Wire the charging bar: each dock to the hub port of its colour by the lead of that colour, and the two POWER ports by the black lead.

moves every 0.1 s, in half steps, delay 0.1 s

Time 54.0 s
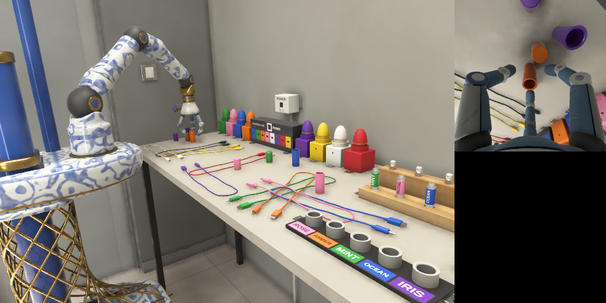C515 R450575638500600500586500551056t500464646i531518647m469518646e413470580

R507418472
R515410445500502502500
R522430413
R529458387
R532480375500500500500
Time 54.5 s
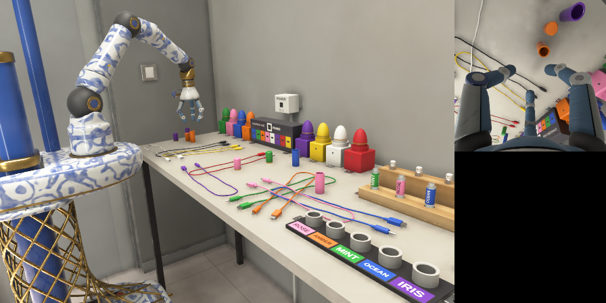C515 R455557621500600500586500551056t500464646i531518647m469518646e410456565

R532490371
R532494373
R530494385
R522496413
R515498441
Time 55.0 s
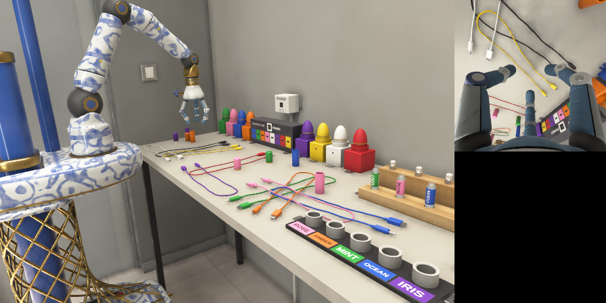C515 R463555591500600501586499551056t500464646i531518647m469518646e408449549

R507500470
hold
hold
hold
B500498500
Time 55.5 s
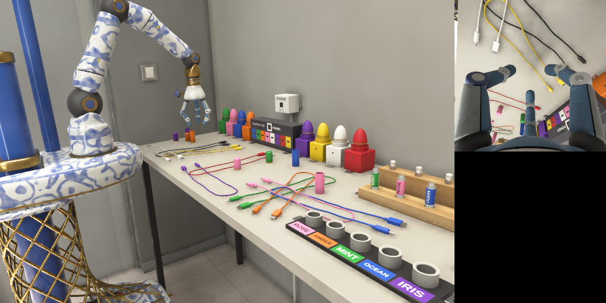C515 R464555587500600500586500551056t500464646i531518647m469518646e408448548

B500492500
B500483500
B499473499
B499465499
B499458499
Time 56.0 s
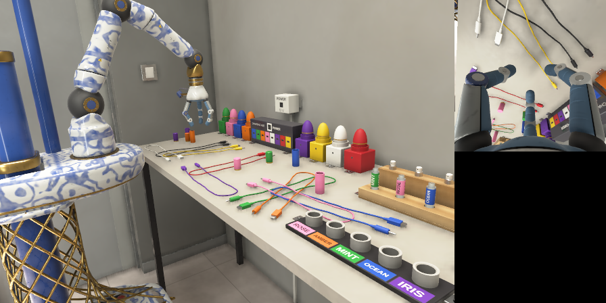C515 R469555578500600500586500551056t500464646i531518647m469518646e413448539

B499452499
B499448499
B499445499
B499442499
B499441498
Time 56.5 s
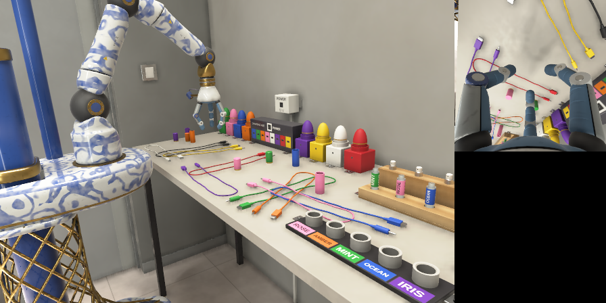C515 R481555556500600500586500550056t500464646i531518647m469518646e424448520

B499444498
B499447499
B499451499
B499456499
B499463499
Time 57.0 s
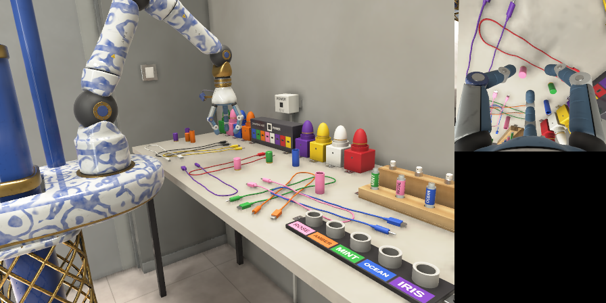C515 R496555531500600500587500550056t500464646i531518647m469518646e439448495

B499470500
B499479500
B500488500
hold
hold
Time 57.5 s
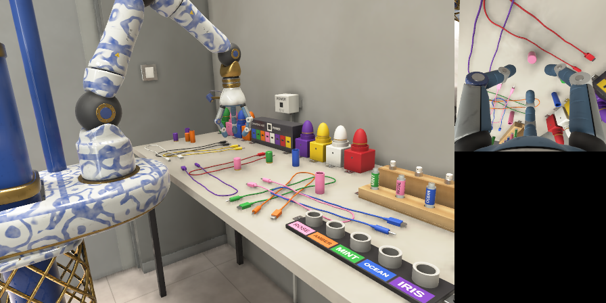C515 R502555521500600500587500550056t500464646i531518647m469518646e446448482

hold
hold
hold
R500518502
R498538504
R496558508500498500500
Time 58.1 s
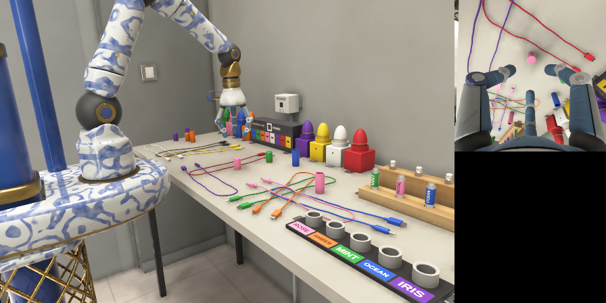C515 R502558521500600500587500550056t500464646i531518647m469518646e448449484

R493568512
R496558510
R498540504
R498522498
R498512498
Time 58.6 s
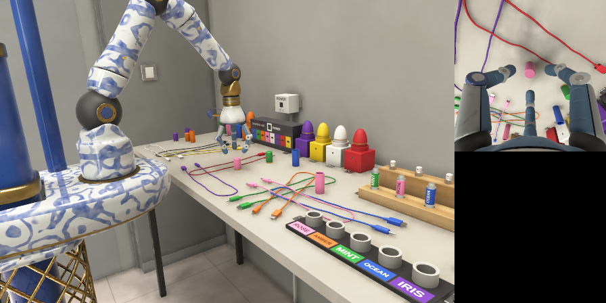C515 R501572523500600500586500551056t500464646i531518647m469518646e453454489

hold
hold
R500500500
hold
R502502500
R506508496
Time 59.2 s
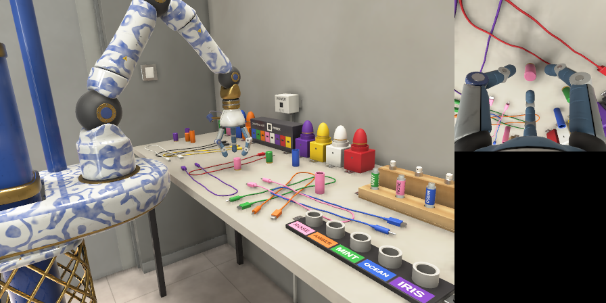C515 R501573523500600500586500551056t500464646i531518647m469518646e453454489

R510520492
R510530494498498500500
R508536496
R502530498
R500520498
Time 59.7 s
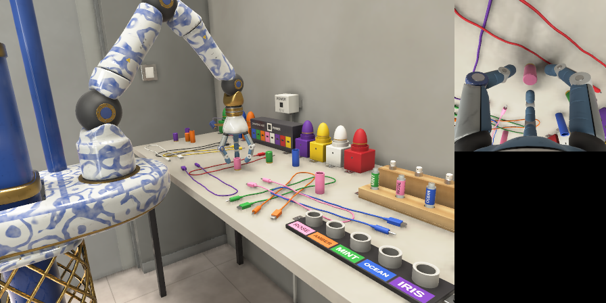C515 R503580522500600499586501551056t500464646i531518647m469518646e458458491

R500510500
hold
R500500500
hold
Rt500510500i492495500m508495500
Rt500520500i486492500m513492501
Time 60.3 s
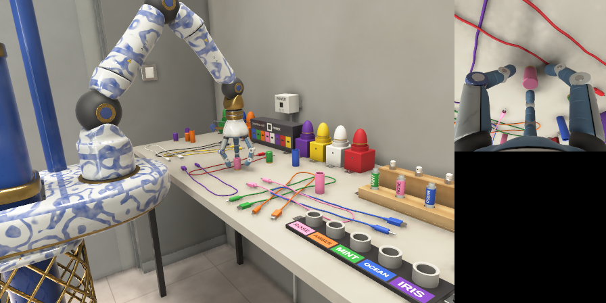C515 R503582522500600500586500551052t500466646i530517647m470517647e458458492

Ri486492500m514492501
Ri488493500m512493500
hold
Rt500502500i494497499m505497499
Rt500503500i492496497m508496497
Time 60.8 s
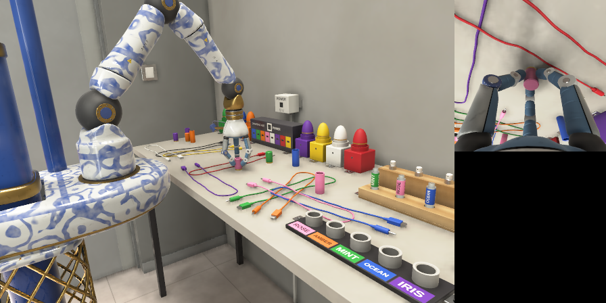C515 R503581522500600500586500551021t500483647i517509648m483509648e458458492

Rt500505499i489494495m511495495
Rt500507499i487493494m514495494
Rt500508497i485492492m517494492
Rt500509496i483492491m519493491
Rt500510494i481491489m520492489
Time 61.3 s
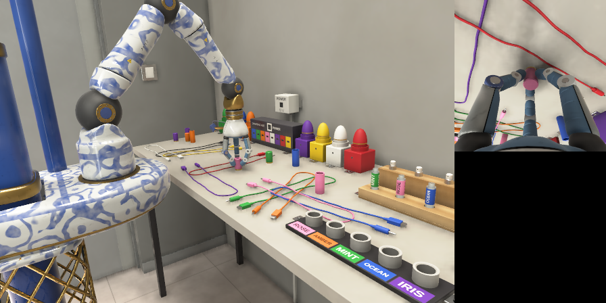C515 R503581522500600500586500551019t500484648i516509648m484509648e458458492

hold
R500496500
R500476500
R500452496t500502500i496499499m503498499
R503432474t500503500i494498498m505497498
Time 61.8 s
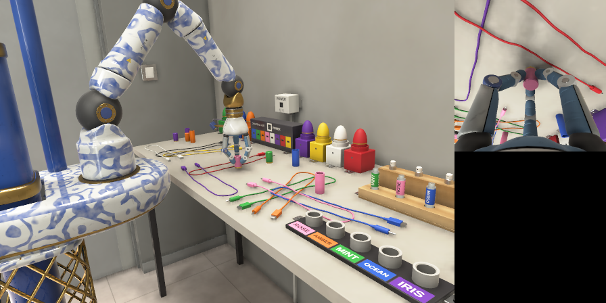C515 R503577522500600500586500551019t500483647i516509648m484509647e456456490

R509426446t500504499i491497496m507496497
R516442417t500506498i489496495m510495496
R519462399t500507496i486495493m512495494
R519480391t500509495i485493492m515494492
R519488387
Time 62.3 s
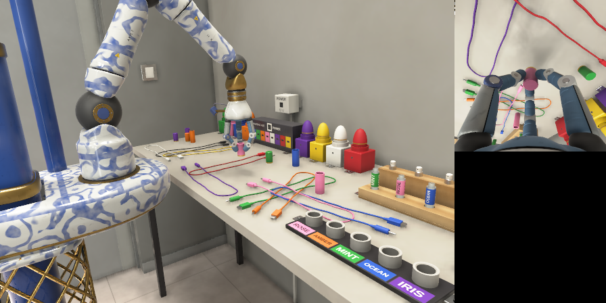C515 R507564500500600500586500552019t500484647i515510647m484508648e450448476

R521492387
R521494389t500502500i497497499m505499499
R519496389i496495498m508498498
R519496387t500504500i494494498m510497497
R519498389t500506498i490493496m513496495
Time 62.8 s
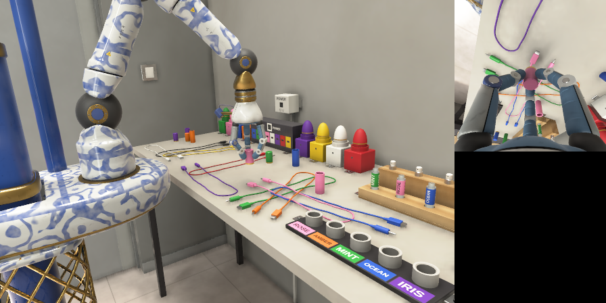C515 R512562470500600500586500552020t500482648i517508648m485509648e451447466

R521500389t500508497i487494495m514495494
R521500387t500510495i483494492m514493492
R521500387
R519500387
R519502387t500502499i494499497m502496499
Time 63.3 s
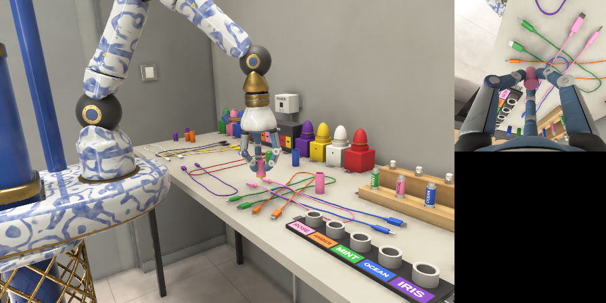C515 R518562440500600500586500552019t500484647i517509648m485510647e456449456

R519504387t500502498i491498495m503495498
R521506387t500504498i489497494m505493497
R521508389t500506497i488495493m509494495
R519512391t500508496i488494493m513495493
R517526397t500510496i488492494m517496492
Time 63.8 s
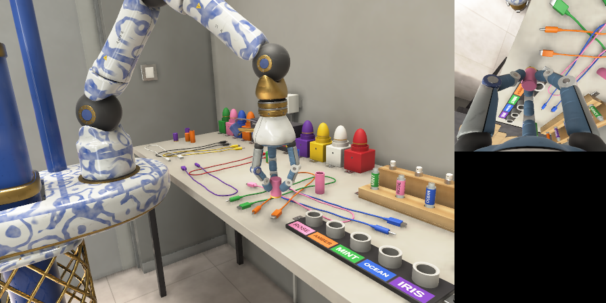C515 R524564411500600501586500551019t500483647i513510646m482507648e465456444

R516538411
R511542446
R503538482
R500524500
R500508502498500500500
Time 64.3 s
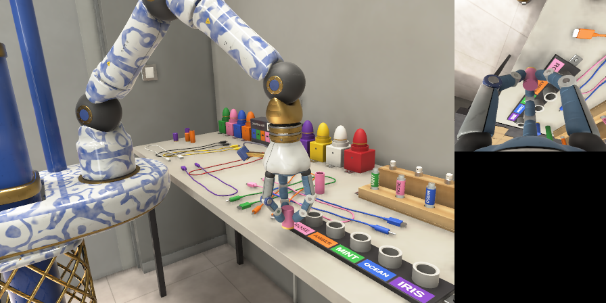C515 R526573398500600500586500551019t500484647i515509647m484509647e471464436

R500500502498500500500
hold
R500500502
R498508500
R498516500
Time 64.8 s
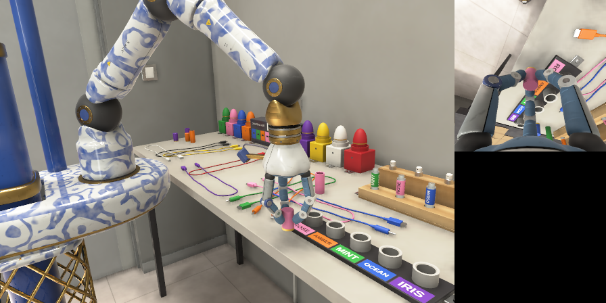C515 R526574399500600499586500551019t500484647i515509647m484509647e472464437

R498524500
R498526500
R500524500
R500518500
R500514500
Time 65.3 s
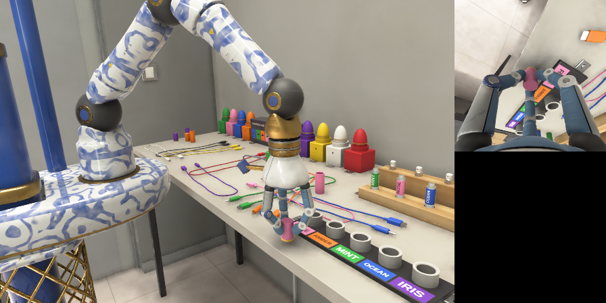C515 R525580399500600500586500551019t500484647i515509647m484509647e474467435

R500508500
R500504500
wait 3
R500500500
R500502500
hold
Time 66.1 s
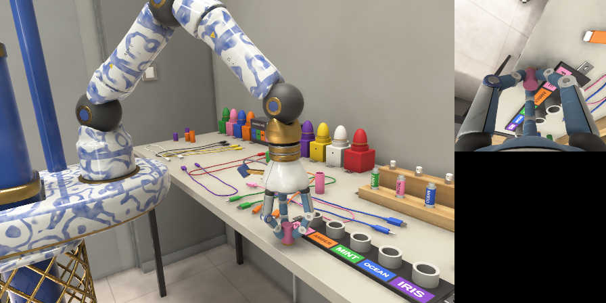C515 R525582399500600500586500551019t500484647i515509647m484509647e474467435

hold
Rt500502500i497497500m505498499
Ri496495499m507497498
Rt500491500i507503500m494504500
Rt500482497i511507497m489507498
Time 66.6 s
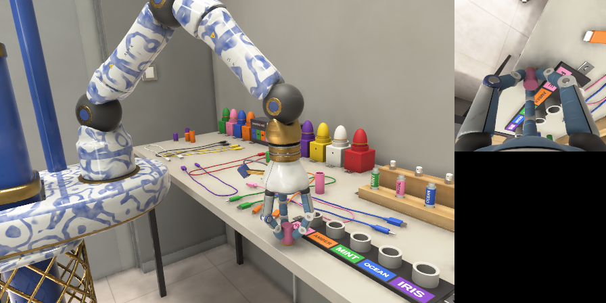C515 R526582399500600499586500551020t500482648i516509648m484509648e474467435

Rt500487494i510508497m489507497
Rt500483498i513509498m486508498
Rt500493502i508505501m492505501
Rt500497503i505502501m496502501
Rt500502502i501500501
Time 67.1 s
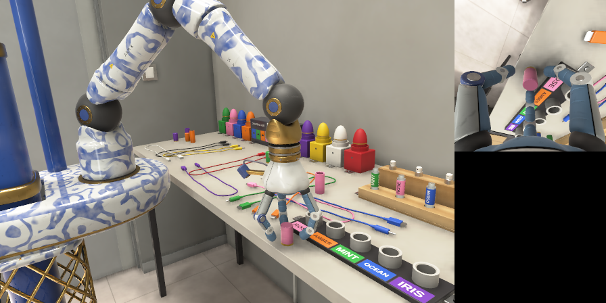C515 R525582399500600500586500551058t500461646i531519646m469518646e474467435

hold
Rt500501500
Rt500501500
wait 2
R500474500500502500500
R500448506
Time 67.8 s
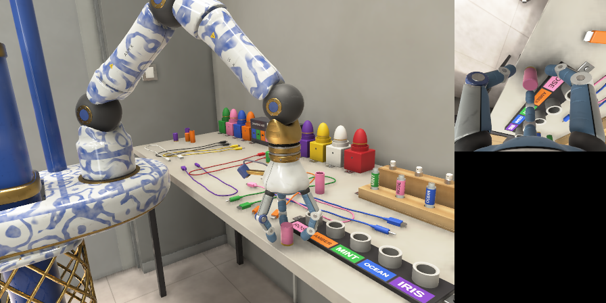C515 R525581399500600500586500551056t500464647i531518646m469518646e474467435

R500430534500504500500
R503426566500508500500
R505444596502510500500
R507466612502512500500
R506482620502512500500
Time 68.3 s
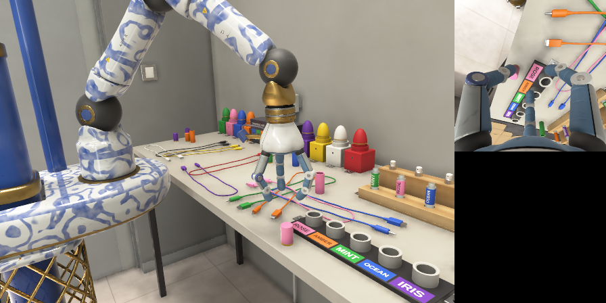C515 R526565417501600500590500544056t500464647i531518646m469518646e466456447

R506486622500512500500
R506490622500514500500
R508494623502514500500
R506498622502514500500
R506496622502514500500
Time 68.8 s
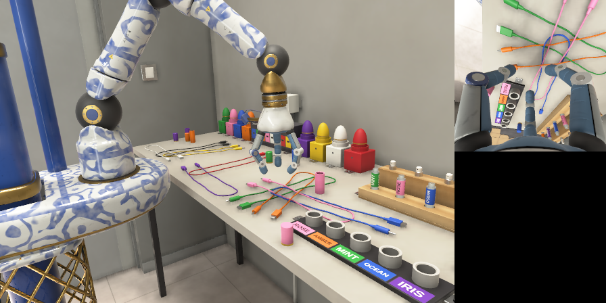C515 R528563450501600499594500533056t500464647i531518646m469518646e462453462

R506498624502514500500
R508498625502514500500
R508500623502514500500
R506500622502514500500
R506502622500514500500
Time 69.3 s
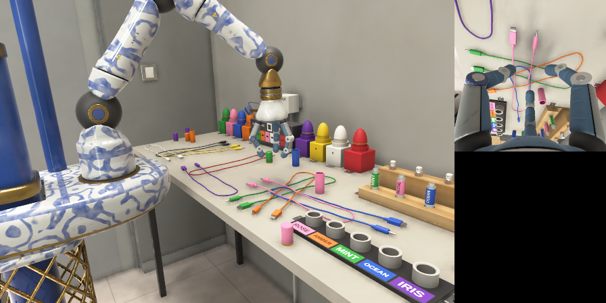C515 R529562483500600500598500520056t500464647i531518646m469518646e462454475

R506502622500514500500
R506504624502514500500
R506504622502512500500
R506506622502512498500e507534564
R506508622502512498500
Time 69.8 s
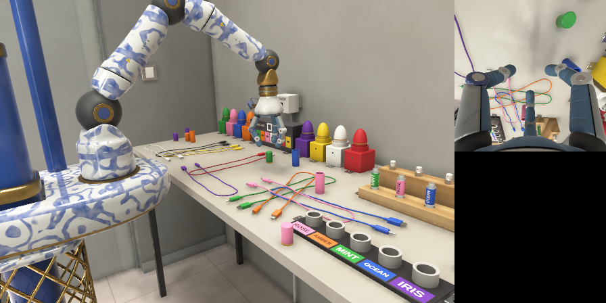C515 R531563515500600499600500508056t500464647i531518646m469518646e464462491

R506518618502510498500
R505528604500508500500
R503538566
R503538526502502498500
R502528502
